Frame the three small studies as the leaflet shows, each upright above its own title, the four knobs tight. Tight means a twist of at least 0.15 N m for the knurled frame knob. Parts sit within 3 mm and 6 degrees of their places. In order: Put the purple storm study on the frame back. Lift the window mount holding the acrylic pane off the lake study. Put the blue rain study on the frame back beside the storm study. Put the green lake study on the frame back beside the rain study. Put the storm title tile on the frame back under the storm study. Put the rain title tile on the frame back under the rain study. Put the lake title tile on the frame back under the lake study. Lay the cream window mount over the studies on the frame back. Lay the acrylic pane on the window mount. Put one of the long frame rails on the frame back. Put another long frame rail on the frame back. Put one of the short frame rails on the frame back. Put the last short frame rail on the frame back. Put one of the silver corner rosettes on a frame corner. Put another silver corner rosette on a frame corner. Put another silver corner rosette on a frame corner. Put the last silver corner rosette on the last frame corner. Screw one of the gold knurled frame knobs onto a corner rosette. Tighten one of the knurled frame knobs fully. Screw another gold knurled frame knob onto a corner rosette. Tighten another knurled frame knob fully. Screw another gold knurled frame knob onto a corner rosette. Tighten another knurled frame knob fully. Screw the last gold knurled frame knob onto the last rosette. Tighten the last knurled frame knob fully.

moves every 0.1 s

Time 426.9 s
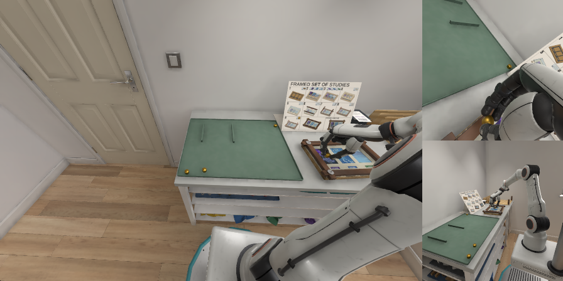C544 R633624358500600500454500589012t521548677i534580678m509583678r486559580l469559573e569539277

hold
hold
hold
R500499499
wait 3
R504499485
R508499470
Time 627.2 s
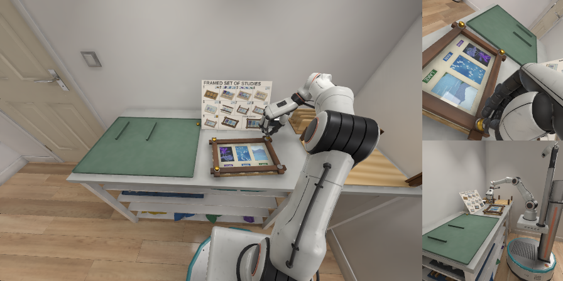C544 R577626398500600500400500505000t522559675i533577677m509577677r486558587l470557579e565553310

R504488504t499487502i501512501m500511501r500500503l501499503
R505489506t499482502i501516501m500516501r500501504l500499505
R505490506t500485501i500513501r500500503l500499503
R504492505t500492500r500500503l500500503
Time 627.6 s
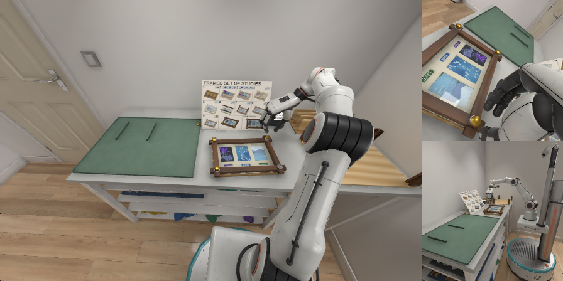C544 R580622400500600500400500505031t521541677i534593678m509593678r486558591l469555583e567556312

R502495503r500499502
R501498501r500499502
hold
hold
hold
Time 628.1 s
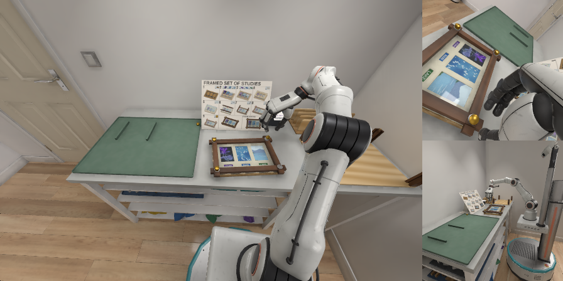C544 R580621401500600500400500505033t521539676i533594678m509594678r486557594l470556585e567557313

R499500498500504500500t500496500i500503500m500504500
R498502497500509500500
R496504495501516500500
R495506493501522500500
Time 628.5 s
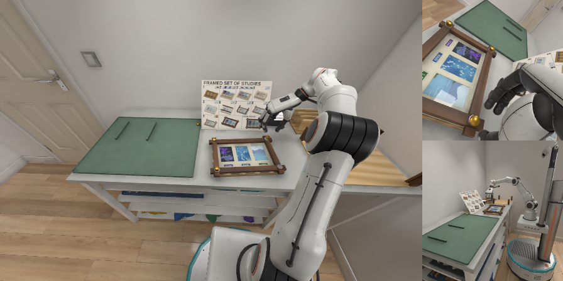C544 R579623400500600499402500518040t521535676i533597678m509598678r486557594l470556585e566553309

R495508492501525500500
R496509492501524500500
R497510494501519500500
R498511496502512500500
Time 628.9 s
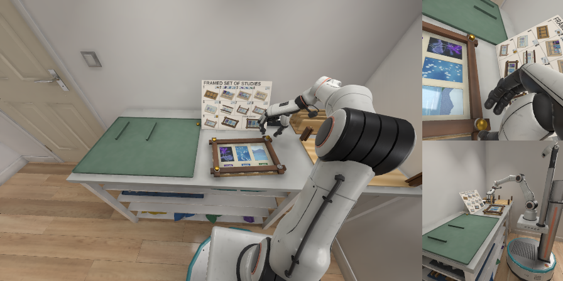C544 R577627398499600499413500550041t521535676i533597678m509598678r486557594l470556585e561544298

R499512497
R499510498501501499500
R500506499
R500504499
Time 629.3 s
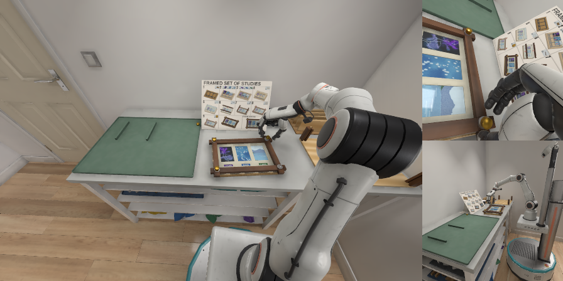C544 R577632398500600499416500554041t521535676i533597678m509598678r486557594l470556585e561543297

hold
hold
hold
R499499498
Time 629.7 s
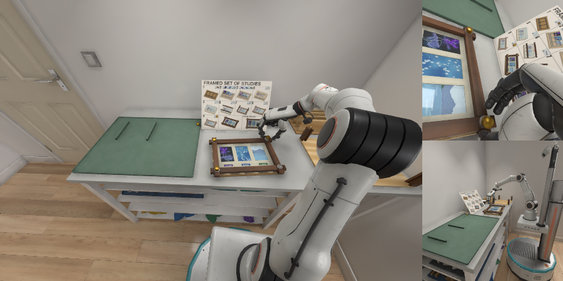C544 R577632397500600500416500554041t521535676i533597678m509598678r486557594l470556585e561543297

Rt500503500i500496500m500498500
R499499498t500505500i500494500m500495500
Rt500505500i500494500
Rt500504500i500494500m500495500
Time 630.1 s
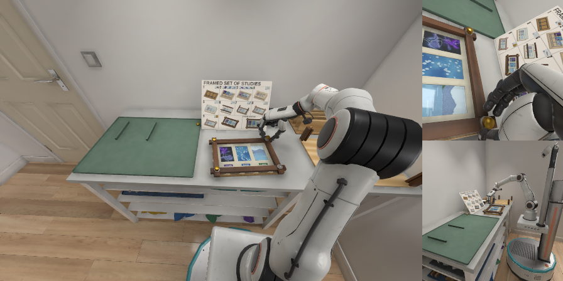C544 R577632397500600500416500554031t521540676i533591678m509593678r486557594l470556585e561543296

Rt500504500i500494500m500495500
Ri500494500m500495500
Rt500504500i500494500m500495500
Rt500504500i500494499m500495500
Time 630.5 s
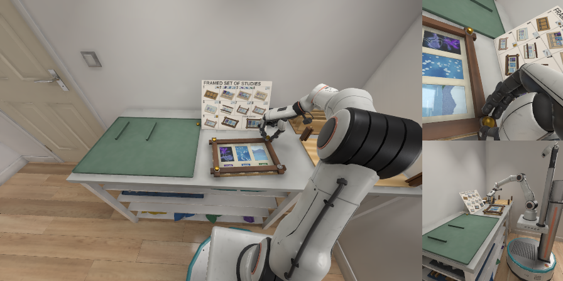C544 R577632397500600500416500554019t522544676i533583678m509587678r486557594l470556585e561543296

Rt500504500i500494499m500495500
Rt500499500i500494500m500495500
Rm500495500
Ri500495500m500500499
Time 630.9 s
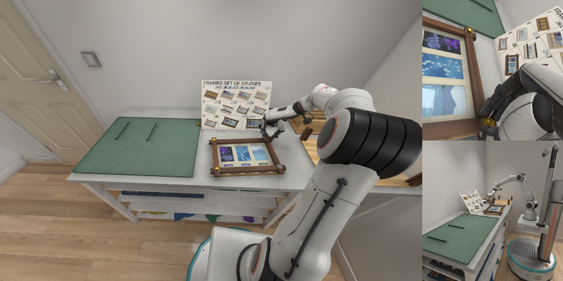C544 R577632397500600500416500554014t522544677i534577678m509581678r486557594l470556585e561543296

Rt500504499i500499499m500499499
Rt500508499i499499499m500498499r500500497l501500497
Rr500500496l501501496
Rt500505499r500500496
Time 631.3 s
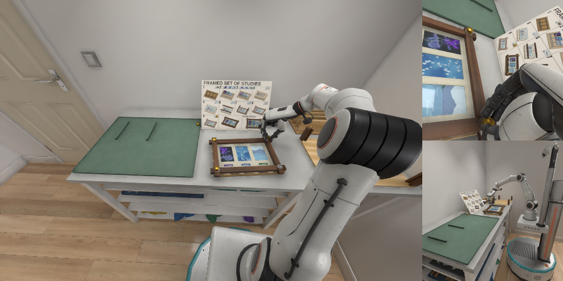C544 R577632397500600500416500554011t522547677i533577678m509582678r486557590l470556582e561543296

Ri500497499m500497499r500500496l501501496
Rt500505499r500500496
Rt500506499i500496499m500496499r500501496l500501497
Ri499497499r500501496l500501497
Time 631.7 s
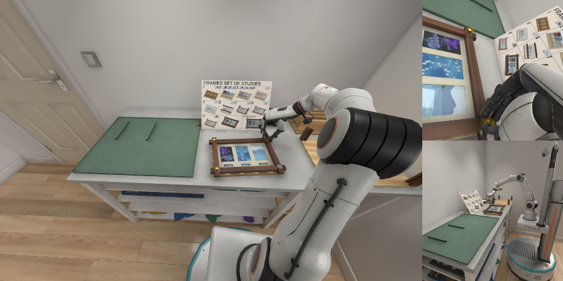C544 R577632397500600500416500554010t521547677i534575678m509581678r486558586l470557578e561543296

R500499499
R500498499i499498499r499502498
R501495498m500496498r499501500
R501492497i500499500l500500501
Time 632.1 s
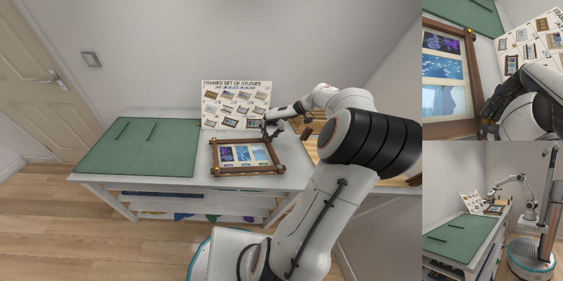C544 R577631397500600500416500554006t522549676i533574677m509580677r486559584l470558576e560543296

R501490495t500506498i500498500m499495498r500500501
R501491493t500504499i500498500
R501494488t500505499m500498500r500501499l501500499
R500497484t500505499i500498499m500499500r500501498l501500498
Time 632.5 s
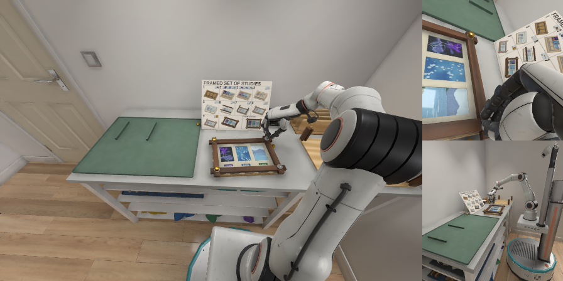C544 R578628393500600500416500554000t522555675i533572677m509576676r486559584l469558576e560542293

R500500481t500497502i501501501m501502502r500498510l501498508
R501501480t500499502m500498502
R501502481t500501501
R500501483t500505500r500500502
